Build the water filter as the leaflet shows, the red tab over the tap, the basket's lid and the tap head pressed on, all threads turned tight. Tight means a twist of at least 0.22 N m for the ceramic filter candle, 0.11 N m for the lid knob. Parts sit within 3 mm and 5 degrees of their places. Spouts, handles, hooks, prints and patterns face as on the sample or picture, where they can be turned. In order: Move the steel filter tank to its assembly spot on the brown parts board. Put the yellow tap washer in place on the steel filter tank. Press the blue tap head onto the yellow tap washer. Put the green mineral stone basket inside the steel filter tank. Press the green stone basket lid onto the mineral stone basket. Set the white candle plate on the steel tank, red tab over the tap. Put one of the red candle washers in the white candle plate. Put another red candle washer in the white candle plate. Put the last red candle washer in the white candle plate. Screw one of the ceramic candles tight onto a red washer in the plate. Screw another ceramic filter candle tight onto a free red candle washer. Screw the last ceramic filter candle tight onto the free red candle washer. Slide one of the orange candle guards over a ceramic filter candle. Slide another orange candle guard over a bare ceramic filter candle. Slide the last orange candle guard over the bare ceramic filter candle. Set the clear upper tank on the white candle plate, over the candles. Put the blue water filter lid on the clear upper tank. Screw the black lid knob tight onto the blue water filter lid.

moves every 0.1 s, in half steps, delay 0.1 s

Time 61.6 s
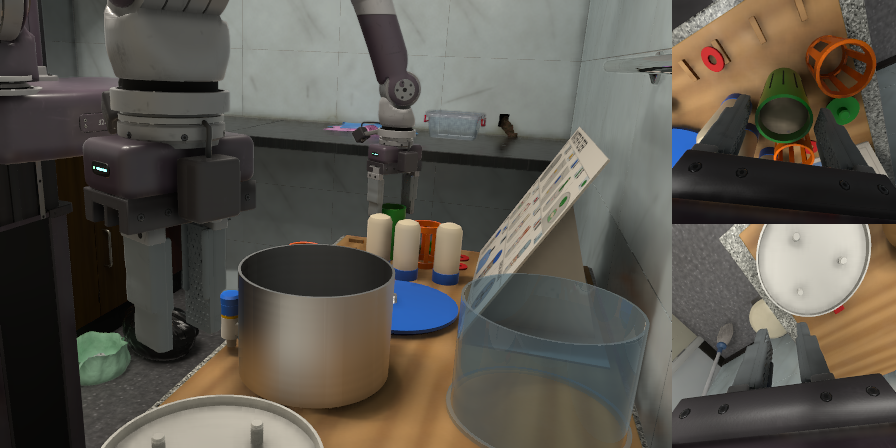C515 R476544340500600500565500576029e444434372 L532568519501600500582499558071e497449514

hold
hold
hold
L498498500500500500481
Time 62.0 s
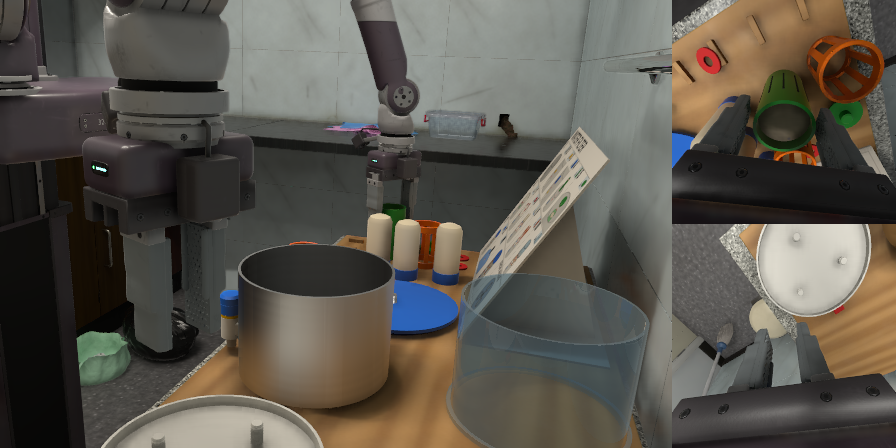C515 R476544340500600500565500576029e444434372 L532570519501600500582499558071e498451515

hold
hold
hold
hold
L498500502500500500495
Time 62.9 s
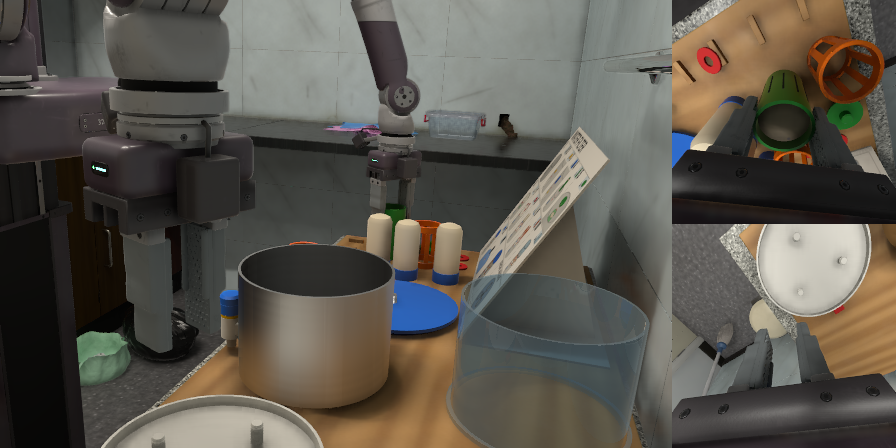C515 R476544340500600500565500576029e444434372 L532570519501600500582500558056e498452515

L498468500
L500438500
L498412500
L498394498500502500500
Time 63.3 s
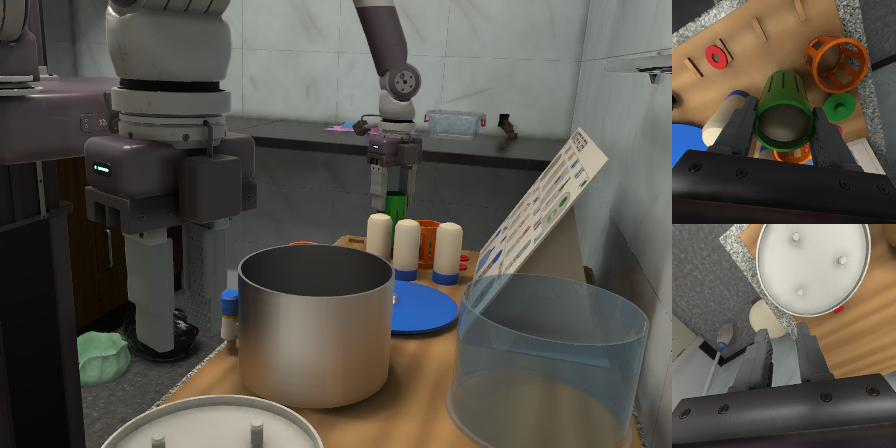C515 R476544340500600500565500576029e444434372 L532561519501600500582499558056e496446514

L497390490
L490402467500502500500
L480420439500502500500
L472448414
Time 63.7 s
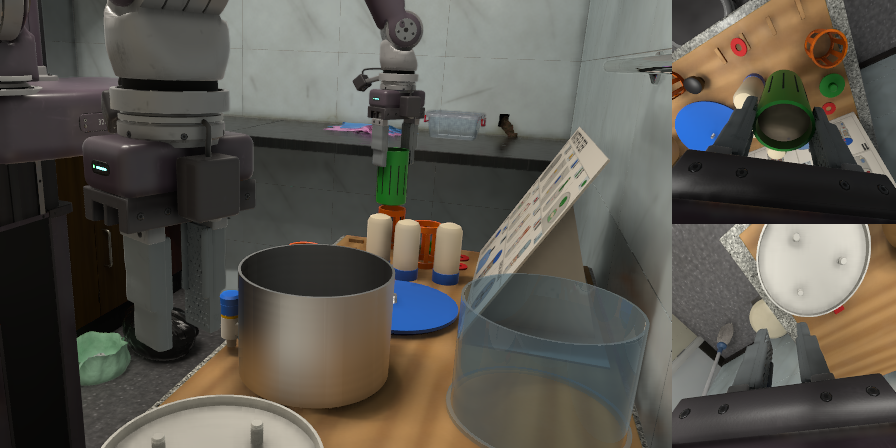C515 R476544340500600500565500576029e444434372 L530540514501600501582499557056e486431511

L467472398
L467484392498502500500
L465486392498504500500
L465488392
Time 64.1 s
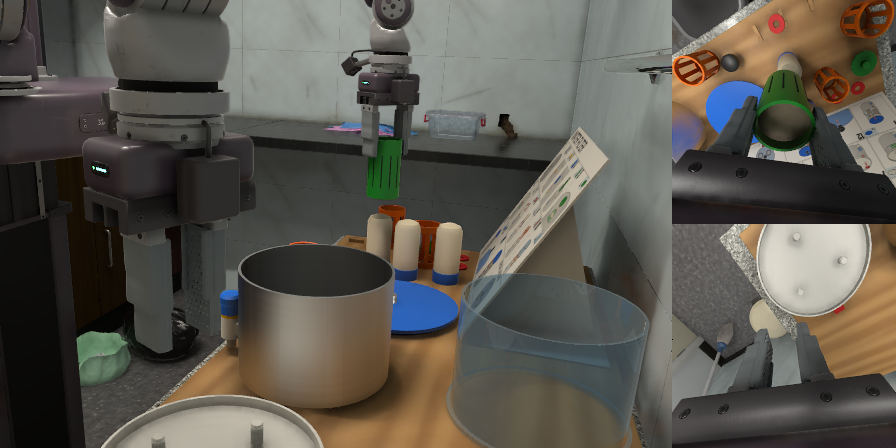C515 R476544340500600500565500576029e444434372 L524535493501600501583499556056e479425500

L465488392
L465488392498502500500
L465488392
L465488392498502500500
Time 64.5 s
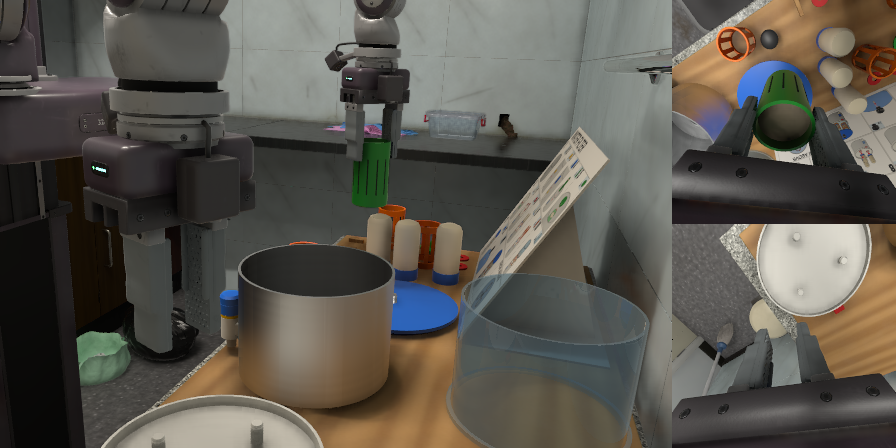C515 R476544340500600500565500576029e444434372 L517533473501600501584499555056e474423488

L465488394
L467488394498502500500
L467488392
L467488392498502500500
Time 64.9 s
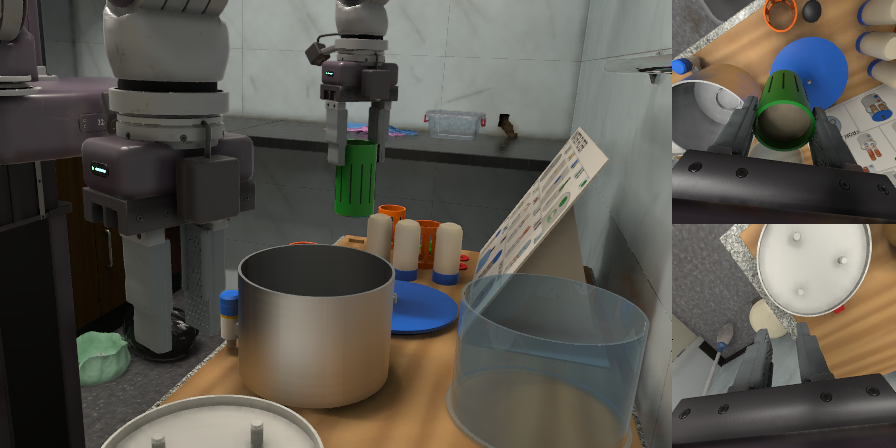C515 R476544340500600500565500576029e444434372 L510531447501600501584498554056e470424477

L465488392
L465488392498502500500
L465494394498504500500
L470518404
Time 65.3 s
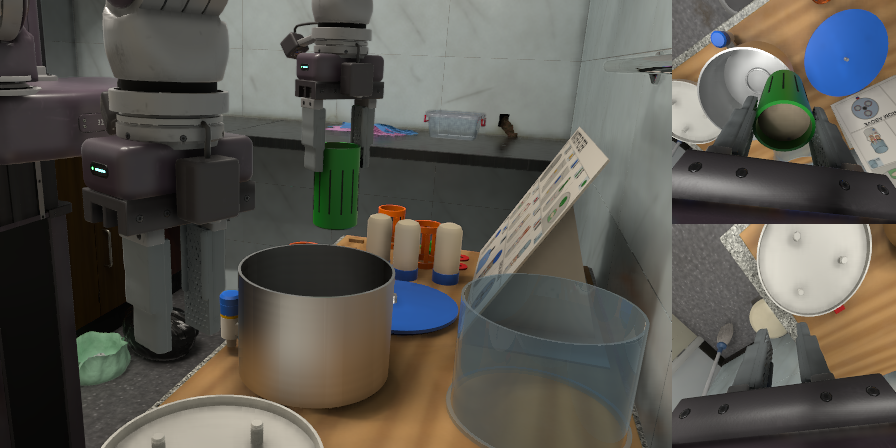C515 R476544340500600500565500576029e444434372 L502529423501600501585498553056e467427465

L473548418
L483578449496502500500
L493598480
L498600498498502500500
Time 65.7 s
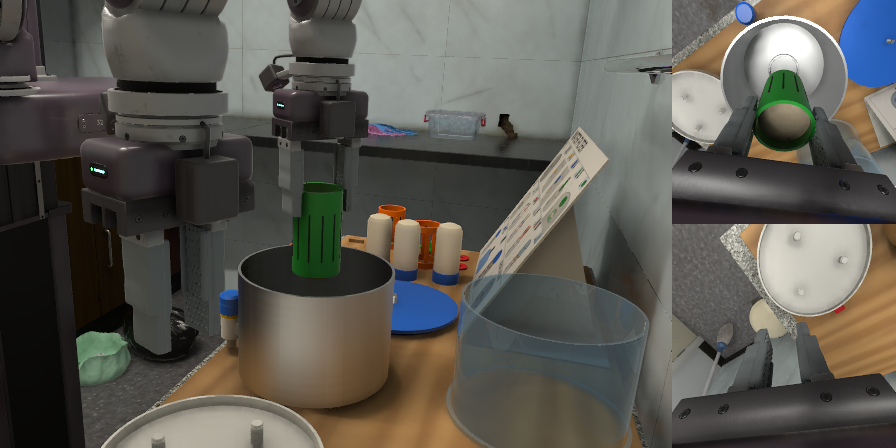C515 R476544340501600500565500576029e444434372 L498542409501600500586499551056e467437453

L498590502
L498566502
L498540502
L498518502
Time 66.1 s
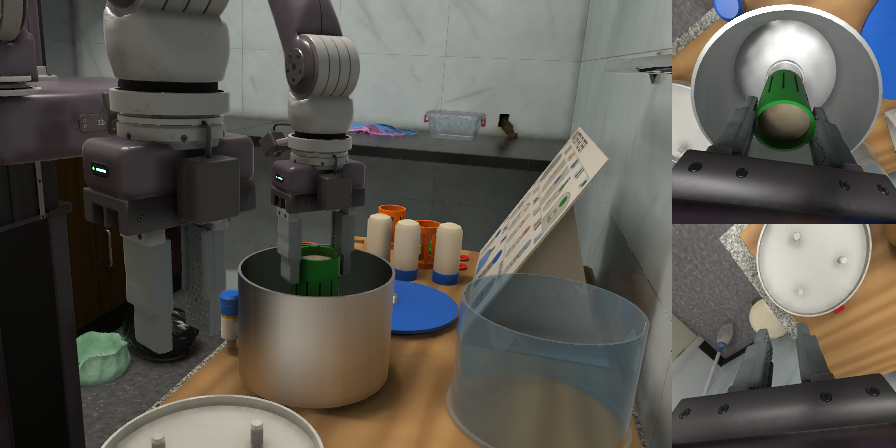C515 R476544340500600500565500576029e444434372 L498559408501600500586500551056e470450448

L498504502500502500500
hold
L498496502
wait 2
L498496504
